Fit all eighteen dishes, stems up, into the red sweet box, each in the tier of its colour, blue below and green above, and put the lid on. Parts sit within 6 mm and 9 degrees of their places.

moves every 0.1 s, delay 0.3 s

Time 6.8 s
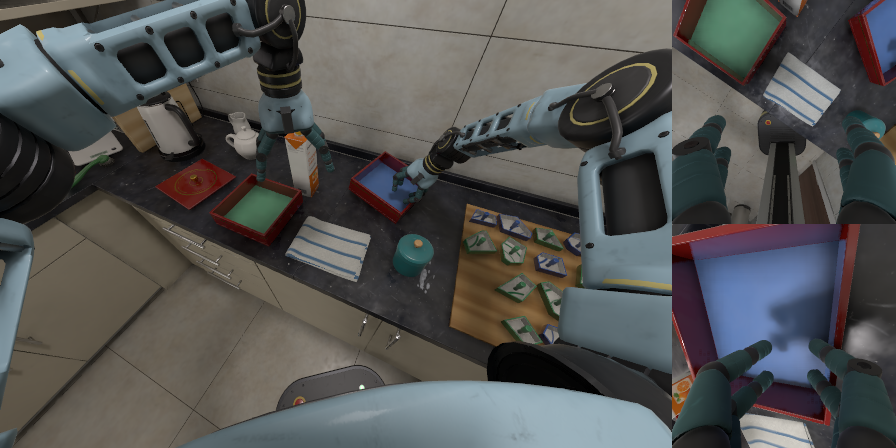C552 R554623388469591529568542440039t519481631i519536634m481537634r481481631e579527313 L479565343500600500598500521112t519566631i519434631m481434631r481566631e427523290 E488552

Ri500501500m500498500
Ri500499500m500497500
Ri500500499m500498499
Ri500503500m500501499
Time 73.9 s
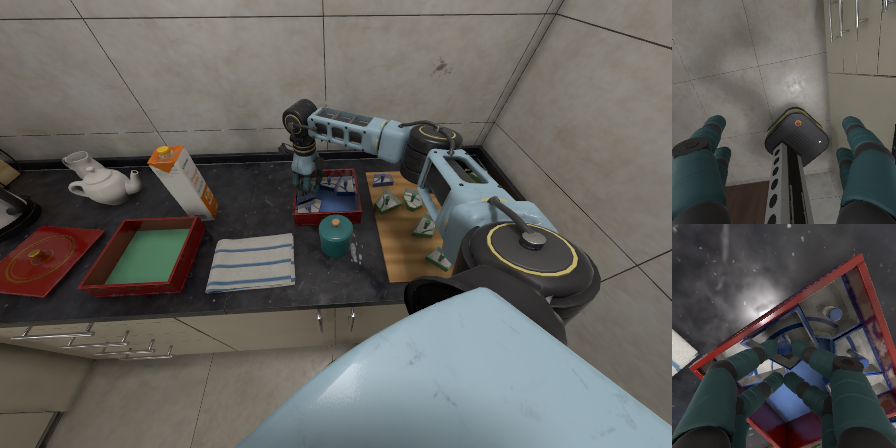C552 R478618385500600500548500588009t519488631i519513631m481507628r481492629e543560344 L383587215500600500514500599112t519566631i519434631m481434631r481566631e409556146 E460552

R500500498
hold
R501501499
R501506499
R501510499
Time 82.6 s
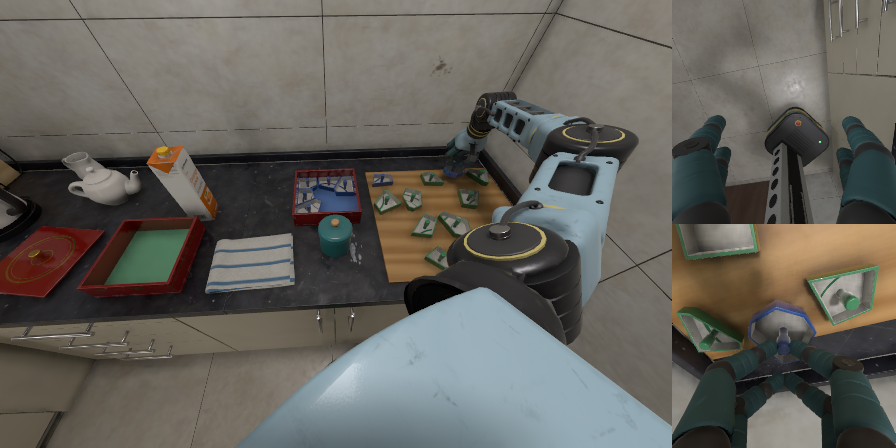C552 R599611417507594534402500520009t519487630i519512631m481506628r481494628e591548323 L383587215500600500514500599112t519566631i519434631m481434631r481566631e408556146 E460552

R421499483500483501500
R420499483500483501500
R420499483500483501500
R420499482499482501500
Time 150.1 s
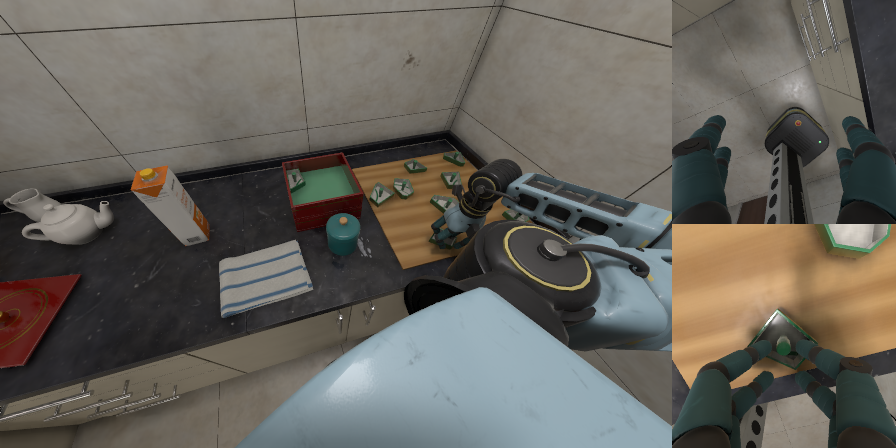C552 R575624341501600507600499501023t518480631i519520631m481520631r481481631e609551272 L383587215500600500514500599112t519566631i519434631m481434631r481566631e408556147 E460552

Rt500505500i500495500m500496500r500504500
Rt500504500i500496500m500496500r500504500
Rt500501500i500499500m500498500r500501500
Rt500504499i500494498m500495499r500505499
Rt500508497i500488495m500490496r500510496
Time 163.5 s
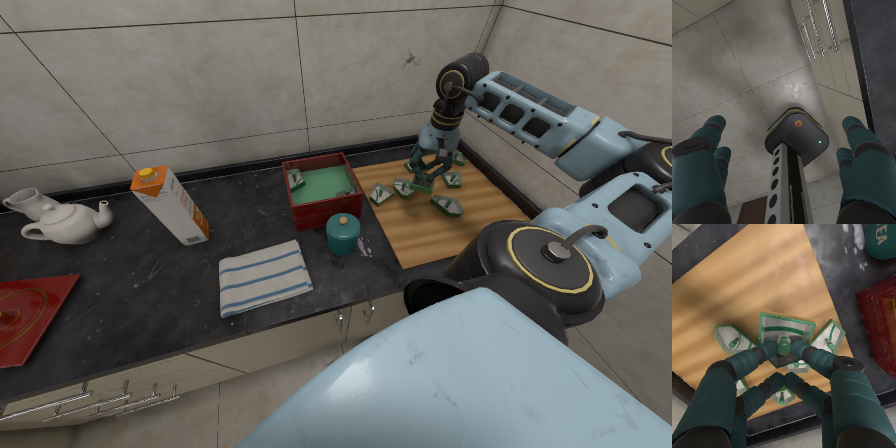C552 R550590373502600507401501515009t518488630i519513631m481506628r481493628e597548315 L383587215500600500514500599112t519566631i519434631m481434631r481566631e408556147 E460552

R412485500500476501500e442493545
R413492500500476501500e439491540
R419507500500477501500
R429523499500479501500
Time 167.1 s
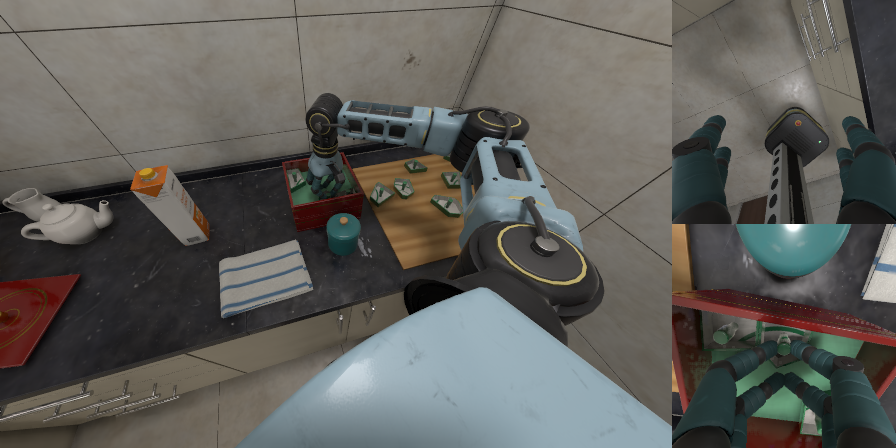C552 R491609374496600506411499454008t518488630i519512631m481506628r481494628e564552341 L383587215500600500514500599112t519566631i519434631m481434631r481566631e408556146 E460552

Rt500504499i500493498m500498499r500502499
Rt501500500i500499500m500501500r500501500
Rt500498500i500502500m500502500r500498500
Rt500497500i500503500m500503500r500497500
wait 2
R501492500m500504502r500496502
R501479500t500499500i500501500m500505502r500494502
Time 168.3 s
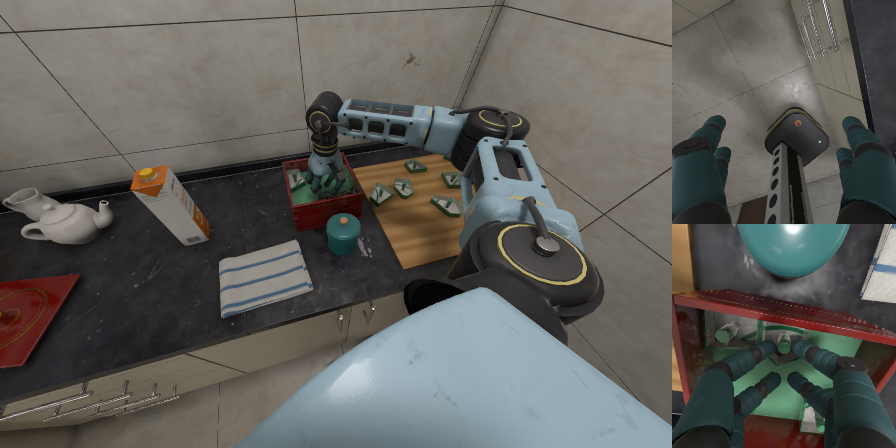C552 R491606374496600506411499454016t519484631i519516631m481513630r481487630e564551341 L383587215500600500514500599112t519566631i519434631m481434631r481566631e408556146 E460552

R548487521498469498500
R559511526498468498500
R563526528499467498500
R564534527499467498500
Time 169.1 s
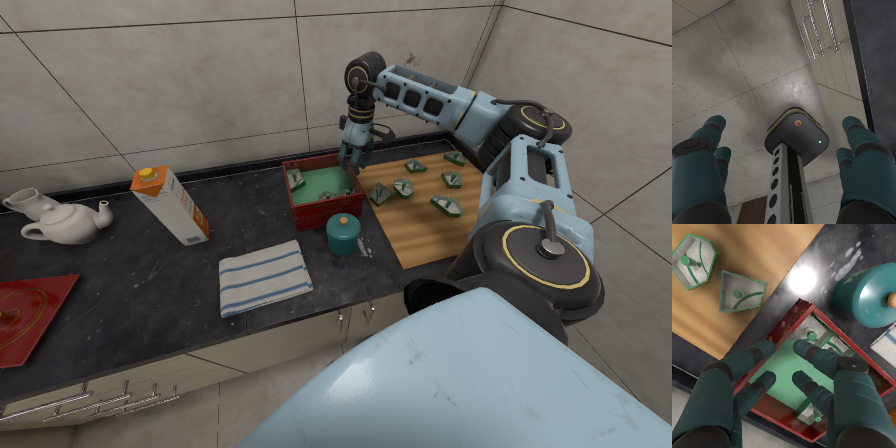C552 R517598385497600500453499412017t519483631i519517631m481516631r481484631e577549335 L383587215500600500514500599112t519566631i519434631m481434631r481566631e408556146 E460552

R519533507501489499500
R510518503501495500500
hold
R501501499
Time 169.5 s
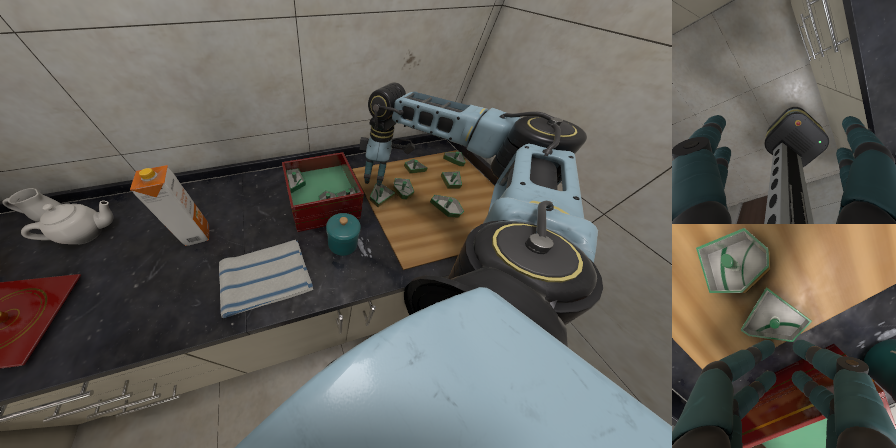C552 R530614390500600499481499402017t519483631i519517631m481516631r481483631e580552333 L383587215500600500514500599112t519566631i519434631m481434631r481566631e408556146 E460552

hold
hold
R500506500t500497500i500503500m500503500r500497500
R500513500
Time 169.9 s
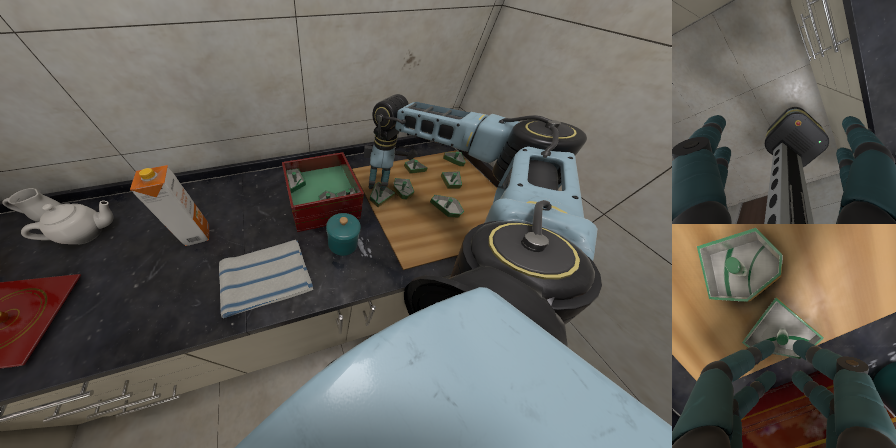C552 R532617391500600500484500401017t519483631i519517631m481516631r481483631e580552332 L383587215500600500514500599112t519566631i519434631m481434631r481566631e408556146 E460552

R500518500
R500517500
R500511500
hold
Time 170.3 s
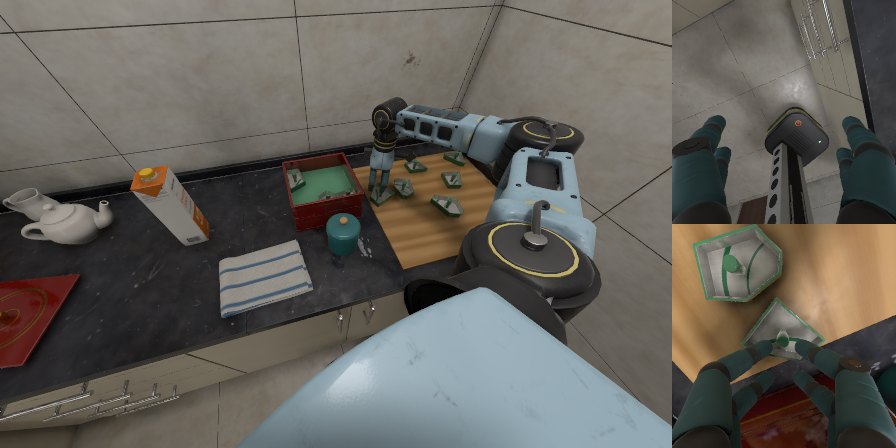C552 R532621391500600500484500401022t519481631i519519631m481519631r481481631e579553333 L383587215500600500514500599112t519566631i519434631m481434631r481566631e408556146 E460552

hold
hold
Rt500505500i500495500m500496500r500504500
hold
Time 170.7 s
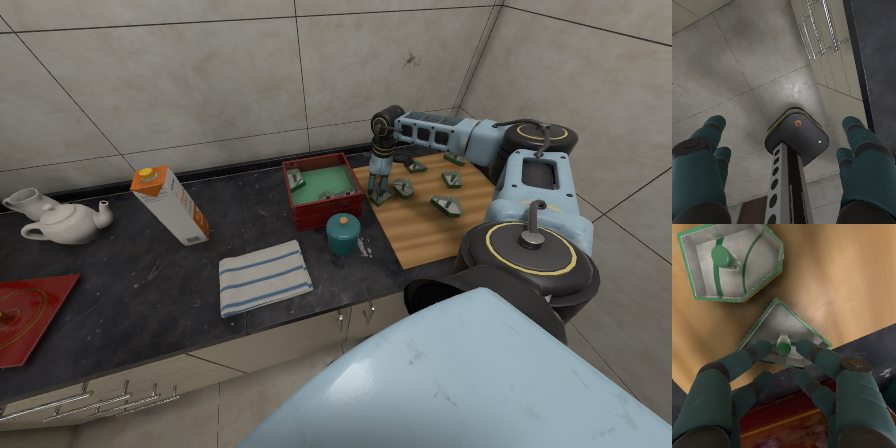C552 R532624391500600500484500401023t519480631i519520631m481519631r481481631e579553333 L383587215500600500514500599112t519566631i519434631m481434631r481566631e408556146 E460552

Rt500505500i500495500m500496500r500504500
Rt500504500i500496500m500496500r500504500
Rt500501500i500497499m500498500r500502500
Rt500505498i500492497m500493498r500507498
Rt500508496i500486494m500488495r500512495
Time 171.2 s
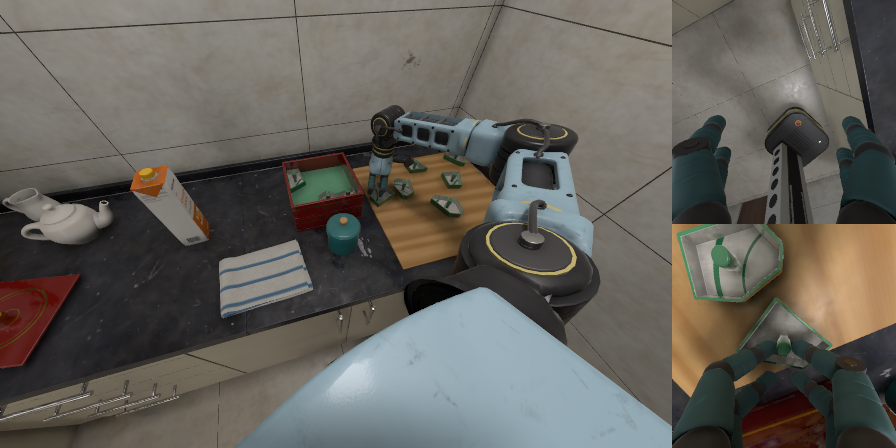C552 R532624391500600500484500401012t519486631i519514631m481514631r481486631e579553333 L383587215500600500514500599112t519566631i519434631m481434631r481566631e408556146 E460552

Rt500510496i500484493m500486494r500514494
R501497499
R501487499
R499474499500498500500
R493456500500491500500
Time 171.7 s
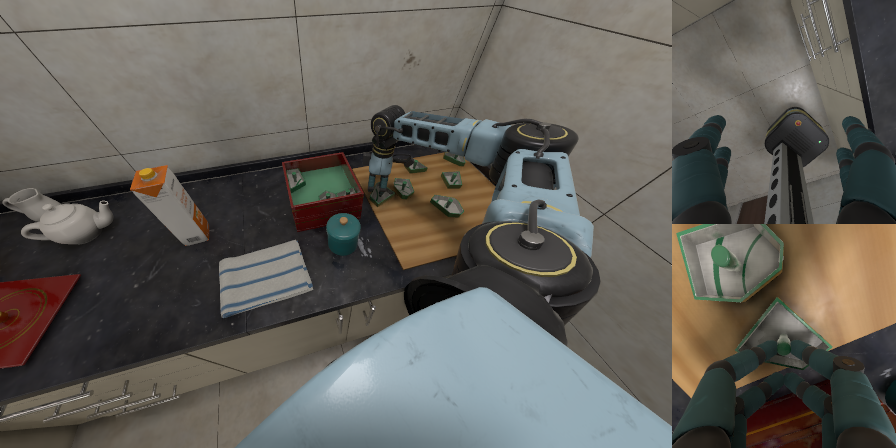C552 R532624391500600500484500401008t519488630i519512630m481506628r481494628e579553333 L383587215500600500514500599112t519566631i519434631m481434631r481566631e408556146 E460552

R486443501500482500500e494489506
R475437503500469500500e484488512
R464440505500458500500e473488516
R451456508500450500500e459492521
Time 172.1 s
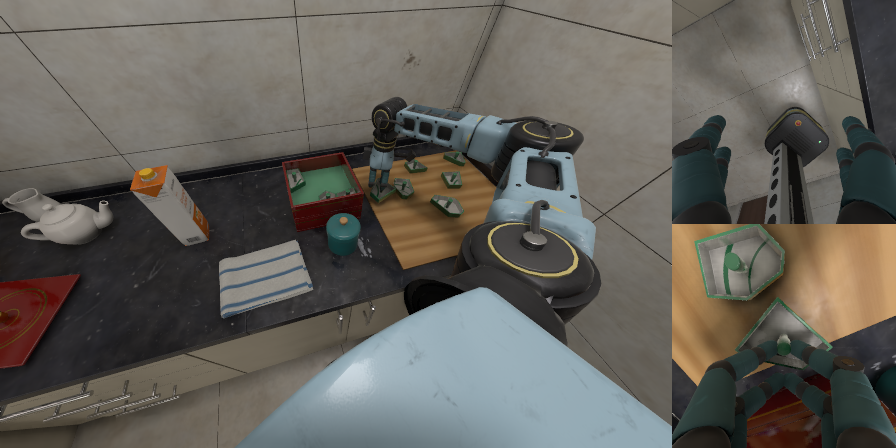C552 R531614391500600500489500401008t519488630i519512630m481506628r481494628e579551333 L383587215500600500514500599112t519566631i519434631m481434631r481566631e408556146 E460552

R442473511500448500500e450493523
R437489513500447500500
R438496514500450500500
R448500512500461500500
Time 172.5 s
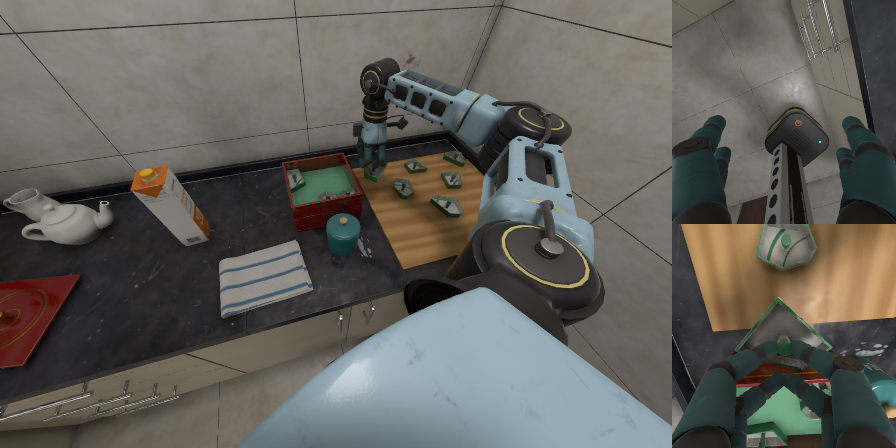C552 R518597394500600500535500406008t519488630i519512630m481506628r481494628e568548339 L383587215500600500514500599112t519566631i519434631m481434631r481566631e408556147 E460552

R462502509501474501500
R478502505501486501500
hold
hold
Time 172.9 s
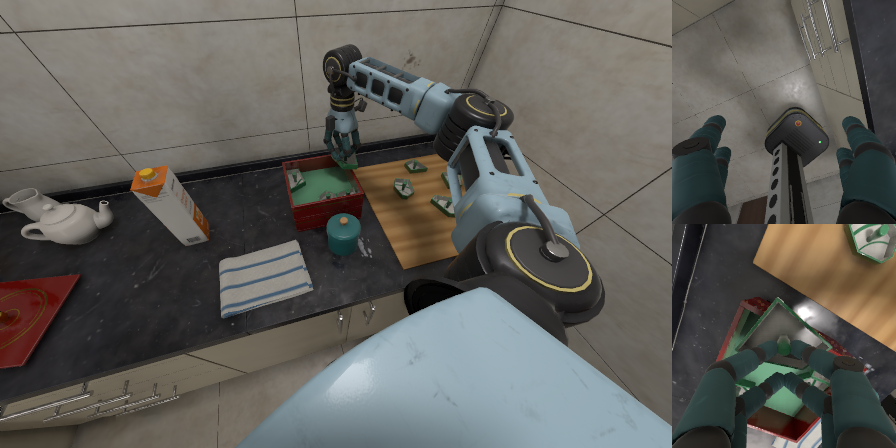C552 R499595398501600499578499437008t519488630i519512630m481506628r481494628e550547344 L383587215500600500514500599112t519566631i519434631m481434631r481566631e409556146 E460552

hold
hold
R501502500500499500500
R502505501500498500500
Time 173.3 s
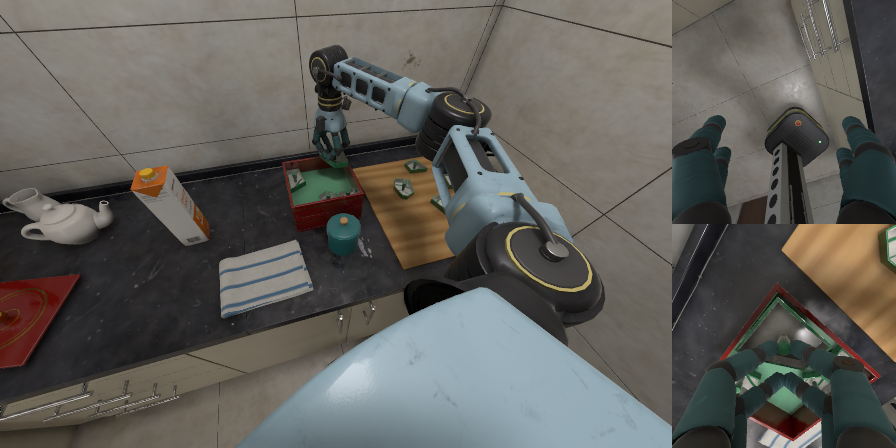C552 R495596399500600500583500444008t519488630i519512630m481506628r481494628e548548344 L383587214500600500514500599112t519566631i519434631m481434631r481566631e409556146 E460552

R502514501500497500500
R502523500
R502528499
R501528499
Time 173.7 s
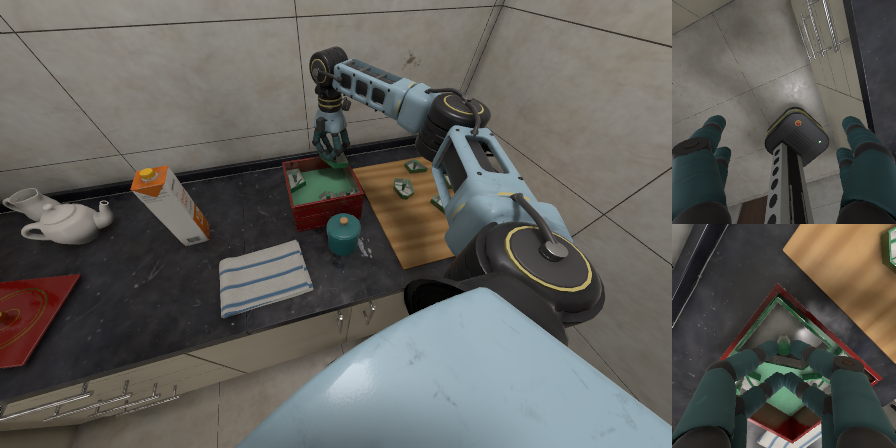C552 R495597400500600500584500445008t519488630i519512630m481506628r481494628e548548345 L383587215500600500514500599112t519566631i519434631m481434631r481566631e409556146 E460552

R502523500
R502517501
R502511501
R502507501
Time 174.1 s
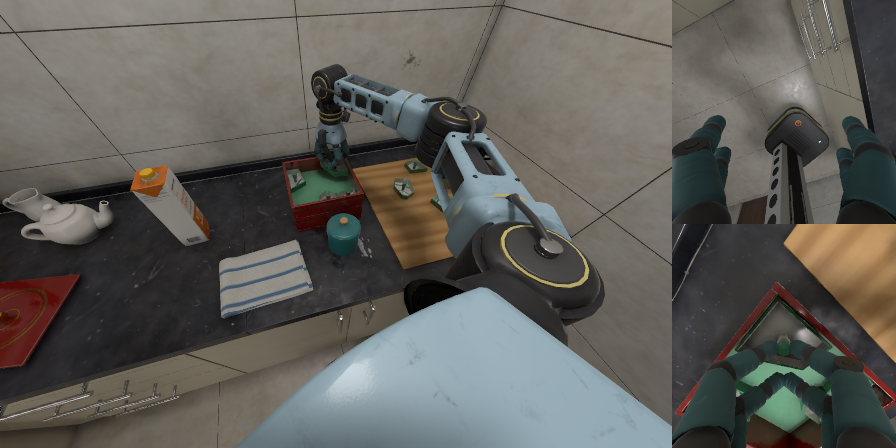C552 R495607400500600499584499446008t519488630i519512630m481506628r481494628e548552344 L383587215500600500514500599112t519566631i519434631m481434631r481566631e409556146 E460552

hold
hold
hold
hold
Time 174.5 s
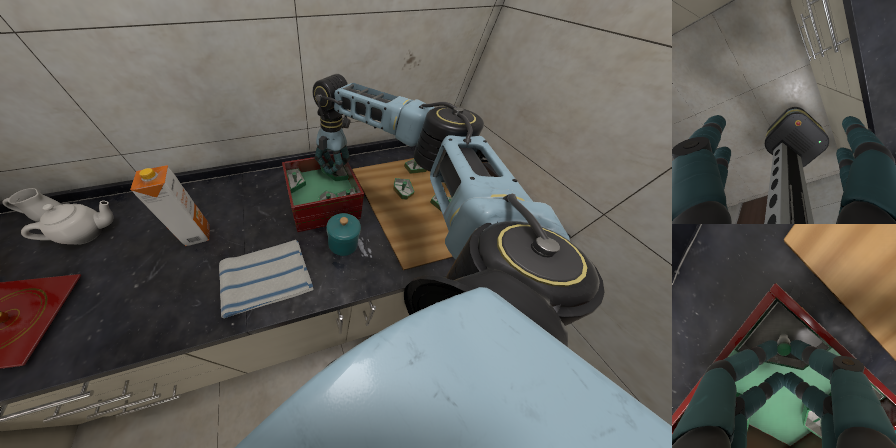C552 R496610400500600500584500446008t519488630i519512630m481506628r481494628e548553345 L383587215500600500514500599112t519566631i519434631m481434631r481566631e409556146 E460552

Rt500504499i500493498m500497499r500503499
Rt500499500i500500501m500501500r500501500
Rt500498500i500502500m500502500r500498500
R501501500t500497500i500502500m500502500r500497500
Ri500502499
Rt500499500m500501500
R501491499i500501500m500504501r500497501
R502477499t500499500i500501500m500506502r500495502
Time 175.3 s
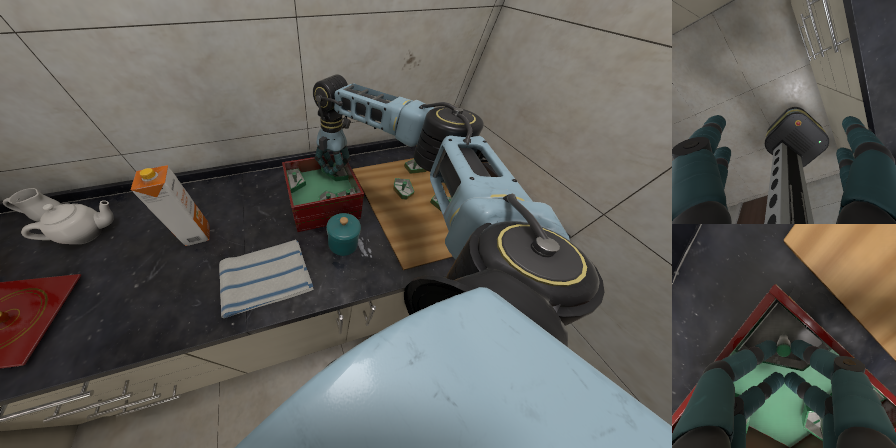C552 R496610401500600500584500446014t519485630i519515631m481508628r481492628e548553344 L383587215500600500514500599112t519566631i519434631m481434631r481566631e408556146 E460552

R517469498500499500500m500506502r500494502
R542471495500496500500m500505502r500495502
R566482492500493500500
R581494491500491500500m500502501r500498501
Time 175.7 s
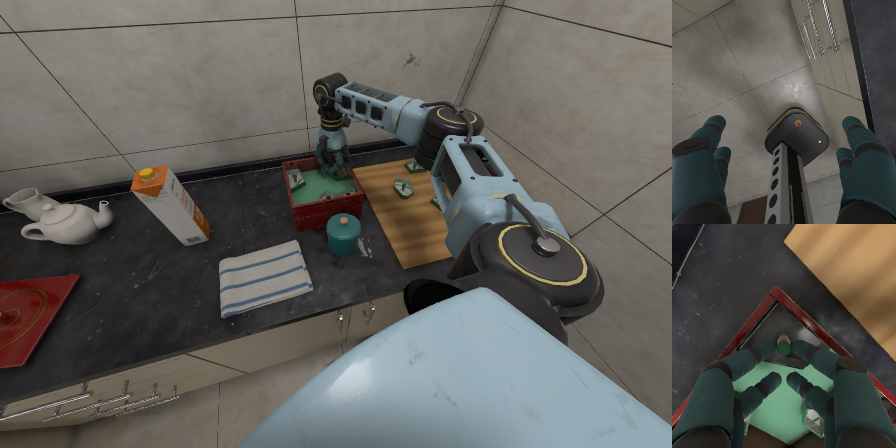C552 R496606400500600500584500446016t519484630i519516631m481512629r481488629e549551344 L383587215500600500514500599112t519566631i519434631m481434631r481566631e409556146 E460552

R585508491500490500500
R583521491499490500500i500501500m500501500r500499500
R580530490499490500500m500501500
R578535491499490500500
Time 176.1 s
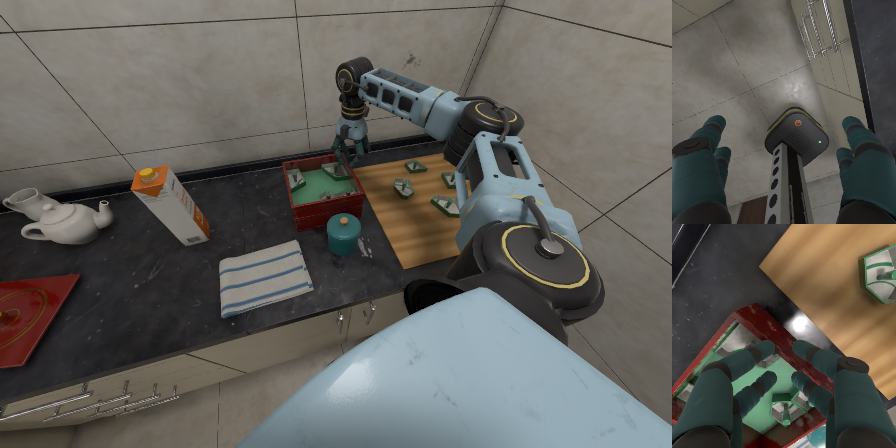C552 R516601398500600500588500453017t519483631i519516631m481516631r481484631e569550339 L383587215500600500514500599112t519566631i519434631m481434631r481566631e408556146 E460552

R570533492500491500500
R557529493500493500500
R538520495
R520511497500498499500
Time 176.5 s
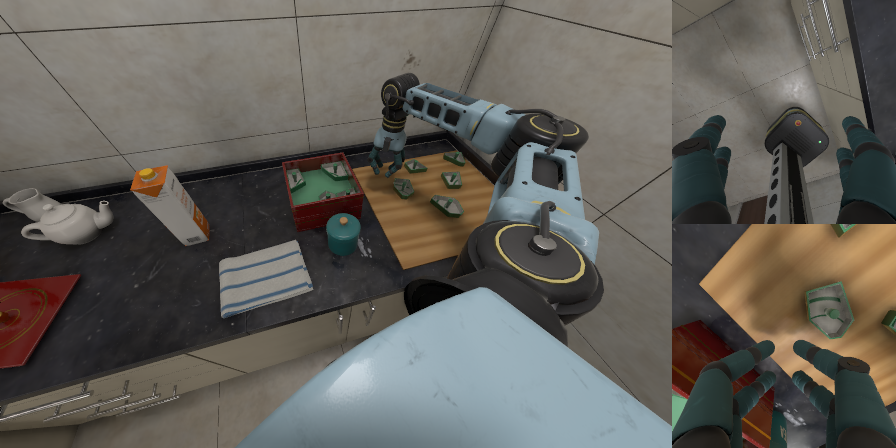C552 R543611396500600500593500463017t519483631i519517631m481517631r481483631e584551330 L383587215500600500514500599112t519566631i519434631m481434631r481566631e408556146 E460552

hold
hold
hold
hold
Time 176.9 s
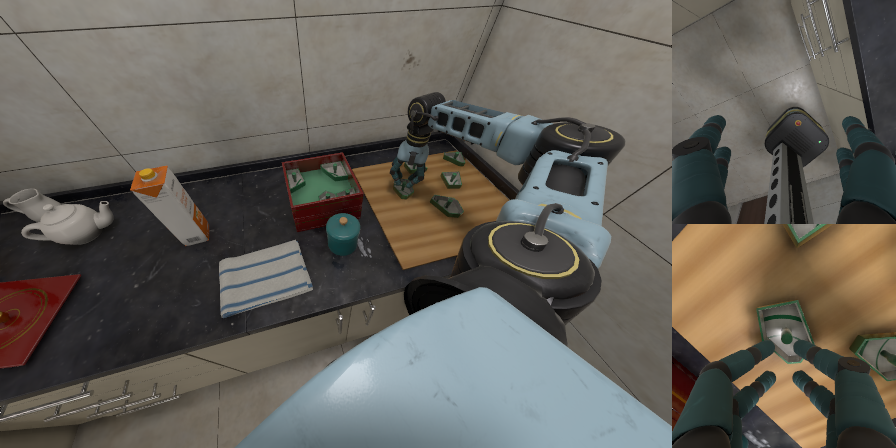C552 R555618394500600499595500468017t519483631i519517631m481517631r481483631e587550327 L383587215500600500514500599112t519566631i519434631m481434631r481566631e408556147 E460552

R501506499t500497500i500502500m500503500r500497500
R501512498
R500516498
R500516498
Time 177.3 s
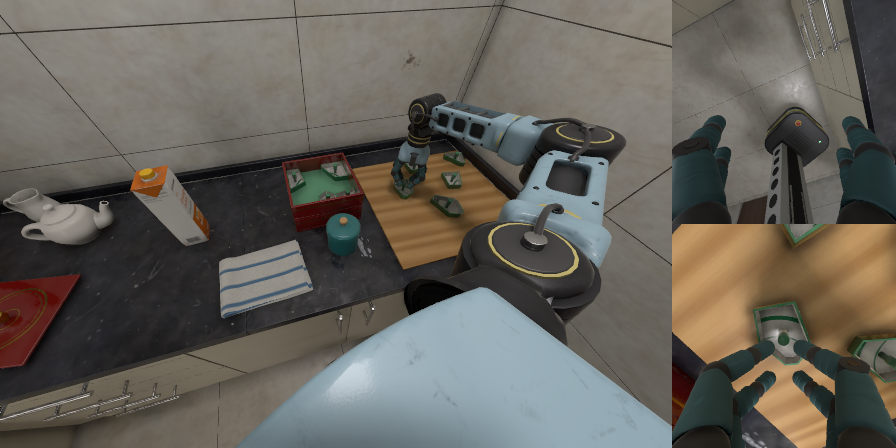C552 R555618394501600500595499468018t519483631i519517631m481517631r481483631e587550327 L383587215500600500514500599112t519566631i519434631m481434631r481566631e408556147 E460552

hold
R500505499
R500501499
hold
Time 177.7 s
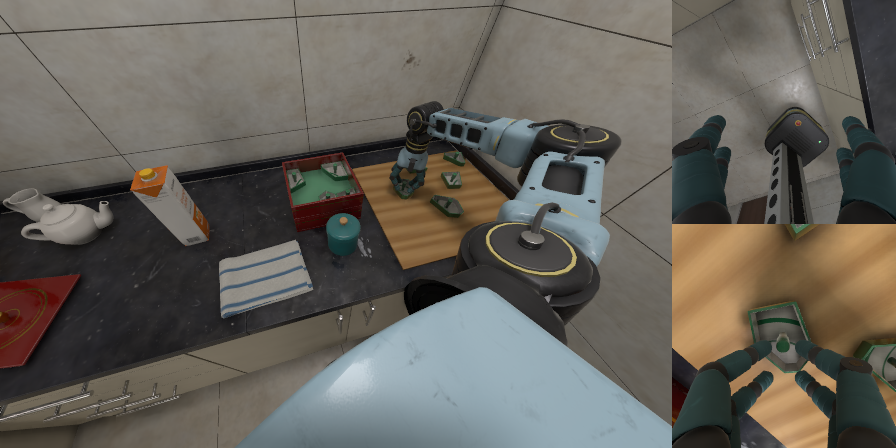C552 R556623394501600499595499468022t519480631i519519631m481520631r481481631e587551327 L383587215500600500514500599112t519566631i519434631m481434631r481566631e408556146 E460552

hold
Rt500504500i500496500m500495500r500505500
hold
Ri500496500m500495500r500505500
Rt500504500i500496500m500495500r500504500
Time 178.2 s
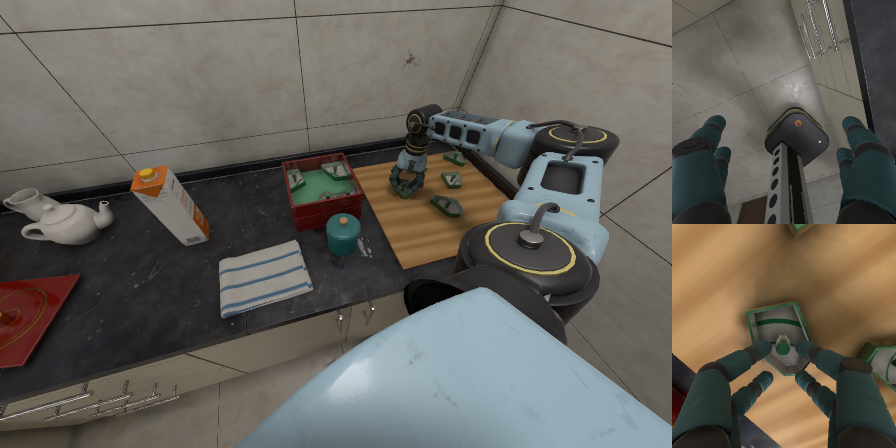C552 R555624394501600500595499468021t519481631i519518631m481519631r481481631e587551327 L383587215500600500514500599112t519566631i519434631m481434631r481566631e408556146 E460552

Rr500503500
Ri500496499m500495499r500504499
Rt500505498i500491496m500491496r500510496
Rt500509496i500485493m500486493r500514493
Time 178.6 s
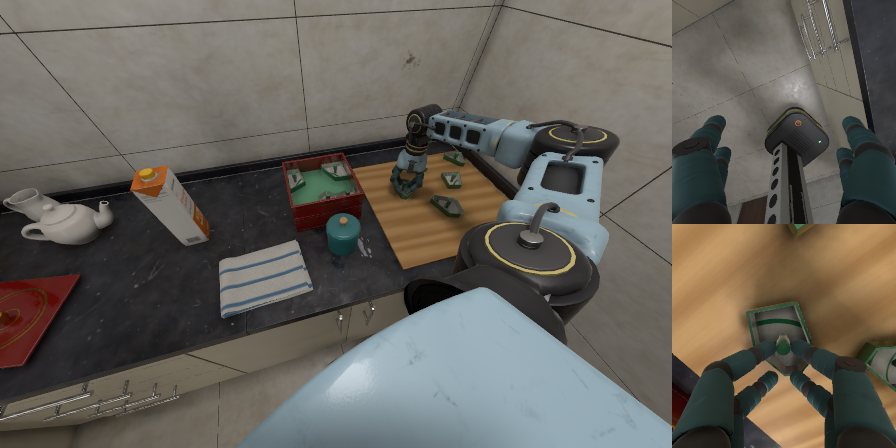C552 R555624394501600499595499468012t519486631i519514631m481513631r481487631e587551327 L383587215500600500514500599112t519566631i519434631m481434631r481566631e408556146 E460552

R500497499i500486494r500512494
R500487499t500509497i500485495m500490496r500510496
R498474499501501500500t500509497i500485494
R488460497501506500500
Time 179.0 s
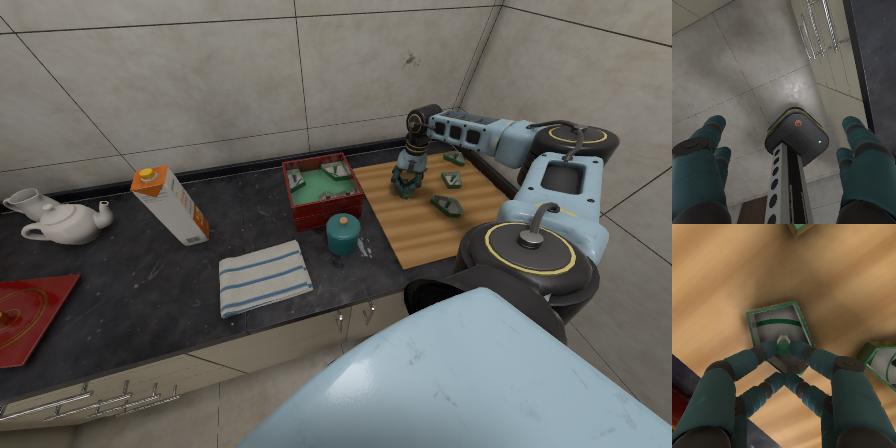C552 R555624394501600499595499468009t519487630i519512630m481506628r481494628e587551327 L383587215500600500514500599112t519566631i519434631m481434631r481566631e408556146 E460552

R475451494500513500500i500486494m500491496r500509496
R456452492500524500500t500508497i500488495m500493497r500507497
R442457490500534500500t500507497i500489495m500494497r500506497
R433462489500540500500t500506498i500490496r500505498
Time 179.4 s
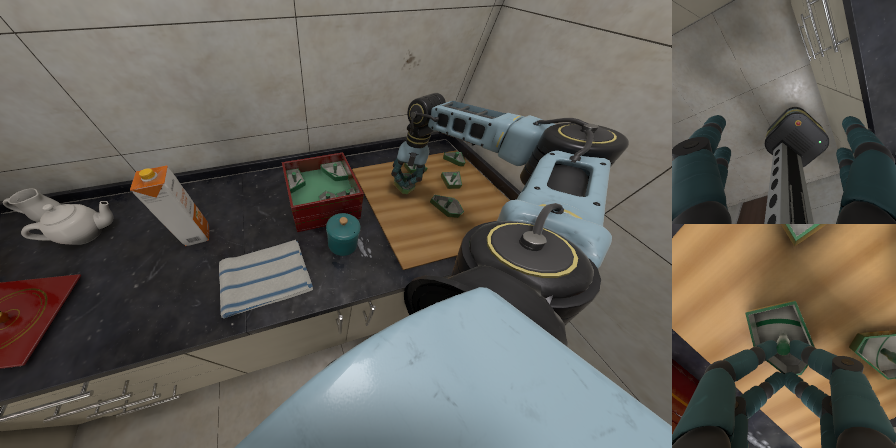C552 R552613393500600500593500463008t519487630i519512630m481506629r481494629e588550326 L383587215500600500514500599112t519566631i519434631m481434631r481566631e408556146 E460552

R431466489500543500500m500495498e469496523 Le500500499
R429473489500543500500i500491496r500504498
R427481489500544500500t500506498m500496498
R427489488500543500500t500505498i500492497
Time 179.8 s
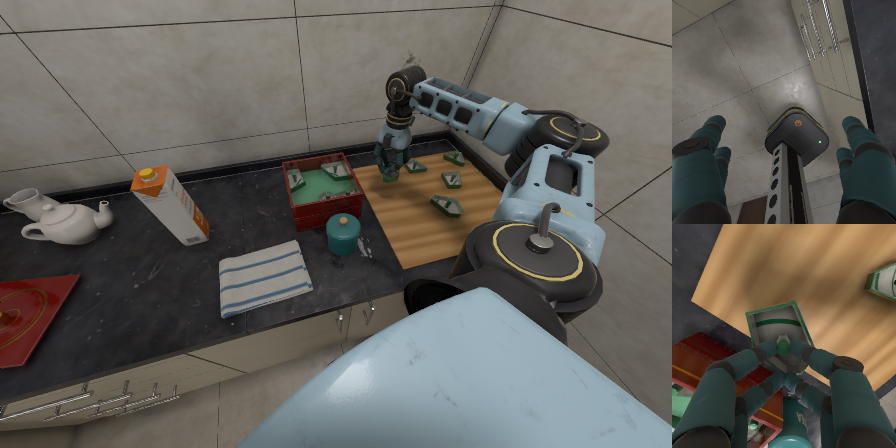C552 R532600390500600500570500429009t519487631i519512630m481506629r481494629e581550332 L383587215500600500514500599112t519566631i519434631m481434631r481566631e408556146 E460552

R430495489500541500500r500504498
R442499490500532500500m500496498
R458502492500521501500
R476502494500510501500t500506498i500491497
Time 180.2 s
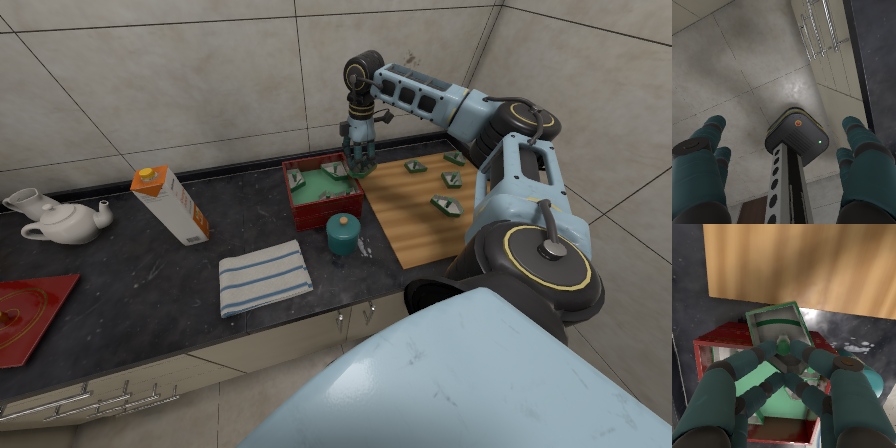C552 R508595387501600500528500404009t519487631i519512630m481506629r481494629e567548340 L383587215500600500514500599112t519566631i519434631m481434631r481566631e408556146 E460552

R490501497500504501500
hold
hold
hold
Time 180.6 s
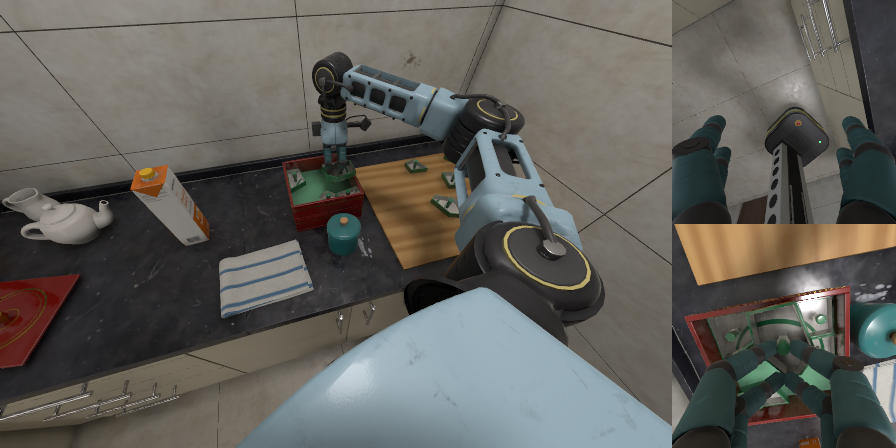C552 R497595385500600500510500400009t519487631i519512631m481506629r481494629e560549342 L383587215500600500514500599112t519566631i519434631m481434631r481566631e409556146 E460552

R500501500500502500500
R500505500500503500500
R500516500
R501525499
R501523499
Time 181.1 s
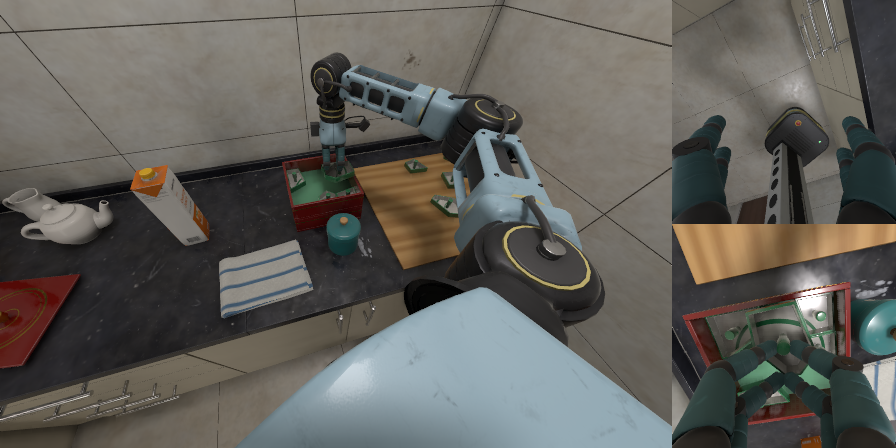C552 R496596385500600500508500400009t519487631i519512631m481506629r481494629e559549342 L383587215500600500514500599112t519566631i519434631m481434631r481566631e408556146 E460552

hold
hold
hold
Rt500505499i500492497m500497499r500503499
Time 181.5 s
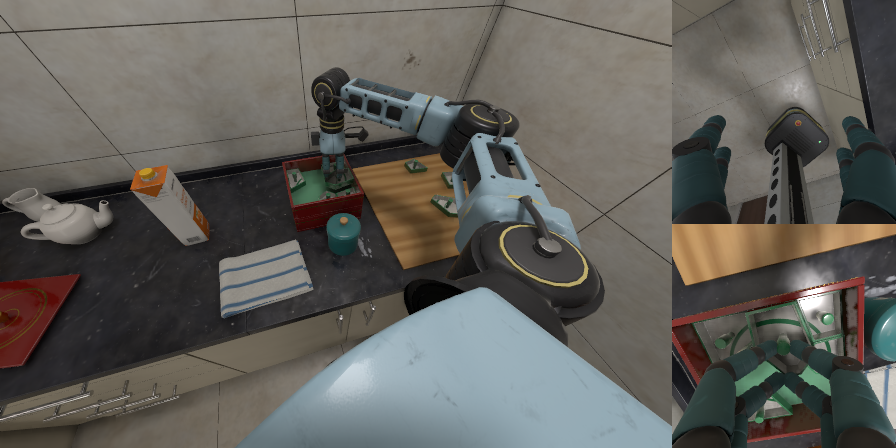C552 R496603385500600499507499400009t519487631i519512631m481506629r481494629e559551342 L383587215500600500514500599112t519566631i519434631m481434631r481566631e408556146 E460552

hold
R501499499499501500500
Rt500504498i500493497m500498499r500502499
R500503499t500503499i500495498m500499500r500501500
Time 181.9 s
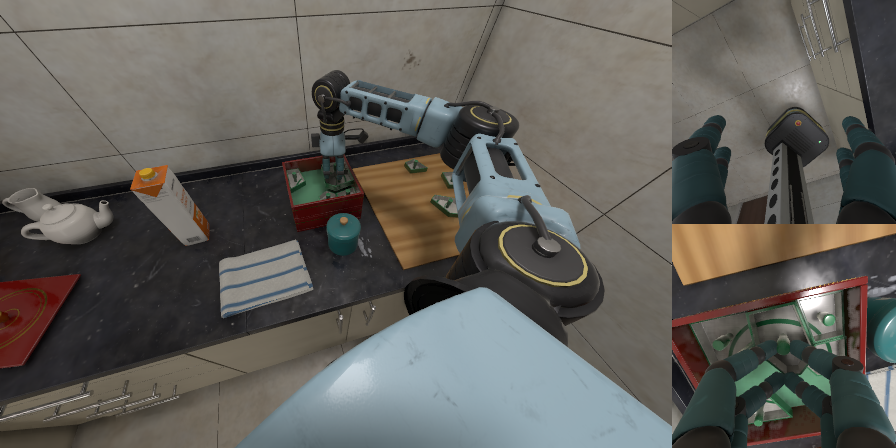C552 R496603385500600500507500400009t519487631i519512631m481506629r481493629e560551342 L383587215500600500514500599112t519566631i519434631m481434631r481566631e408556146 E460552

R500508499t500502499i500496498m500501500r500499500
R501512499
R502514499
R502512499t500504498i500494498m500498499r500502499
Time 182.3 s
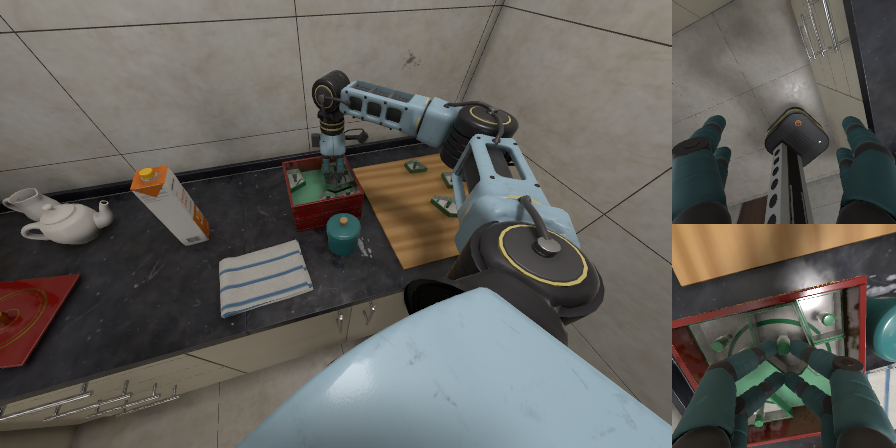C552 R496604385500600499506499400010t519487631i519513631m481507629r481493629e559551342 L383587215500600500514500599112t519566631i519434631m481434631r481566631e408556146 E460552

R502509499t500505497i500492497m500496498r500504498
R502505499t500506498i500491497m500495498r500505498
Rt500507497i500489495m500493497r500507497
R501500499t500509497i500486494m500491496r500509496
